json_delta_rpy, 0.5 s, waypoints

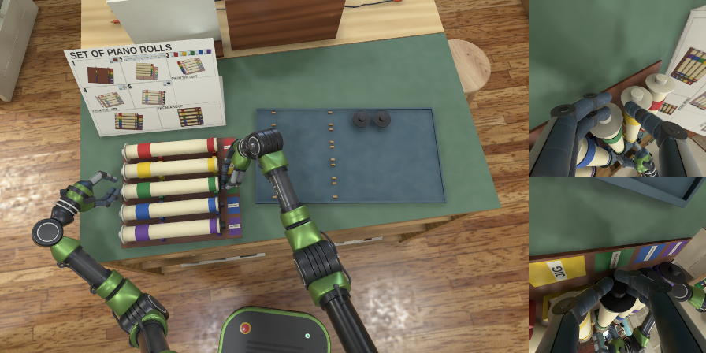R 617 224 35, -55 38 -75, -81 -46 36, 8, tips 0 -14 146, 12 4 146, -12 18 147. L 560 564 50, 54 -40 -75, 81 0 59, 18, tips 0 18 145, 12 -17 146, -12 -16 147. Base. Camera 290 58 1194, 29 4 -95, 11 -99 0

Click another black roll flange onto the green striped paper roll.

{"right": {"position": {"x": -1.9, "y": 6.2, "z": 0.0}, "grip": 0.00, "thumb": {"thumb_x": 0.0, "thumb_y": 8.6, "thumb_z": -3.2}, "index": {"index_x": 0.0, "index_y": -2.1, "index_z": -2.1}, "middle": {"middle_x": 0.0, "middle_y": -10.4, "middle_z": -2.9}}, "left": {"position": {"x": 0.0, "y": 0.1, "z": 0.1}, "thumb": {"thumb_x": 0.0, "thumb_y": -0.5, "thumb_z": -0.5}, "index": {"index_x": 0.0, "index_y": -0.3, "index_z": 0.0}, "middle": {"middle_x": 0.0, "middle_y": 0.2, "middle_z": 0.0}}, "base": {"forward": 0.0, "left": -0.1, "turn_left": 0.0}}
